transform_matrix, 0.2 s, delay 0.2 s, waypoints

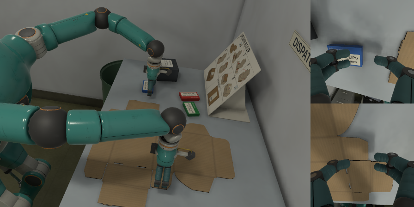R 678 -160 852, 0 6 -100, 0 -100 -6, 45, tips 0 -32 130, 12 30 131, -12 31 131. L 586 363 830, -1 21 -98, 1 -98 -21, 46, tips 0 32 130, 12 -31 131, -12 -31 131. Base. Camera 636 -742 1537, -1 81 -58, 99 10 12
right matrix: 1.000 -0.002 -0.001 0.678 -0.002 -0.998 0.062 -0.160 -0.001 -0.062 -0.998 0.852; gripper: 0.045; thumb: 0.000 -0.032 0.130; index: 0.012 0.030 0.131; middle: -0.012 0.031 0.131
left matrix: 1.000 0.011 -0.009 0.586 0.013 -0.977 0.213 0.363 -0.007 -0.213 -0.977 0.830; gripper: 0.046; thumb: 0.000 0.032 0.130; index: 0.012 -0.031 0.131; middle: -0.012 -0.031 0.131
base: 0.000 0.000 0.000

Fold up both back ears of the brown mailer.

right matrix: 1.000 -0.002 -0.001 0.678 -0.001 -0.998 0.063 -0.160 -0.001 -0.063 -0.998 0.852; thumb: 0.000 -0.032 0.129
left matrix: 1.000 0.011 -0.008 0.610 0.012 -0.990 0.141 0.316 -0.006 -0.141 -0.990 0.836; index: 0.012 -0.030 0.131
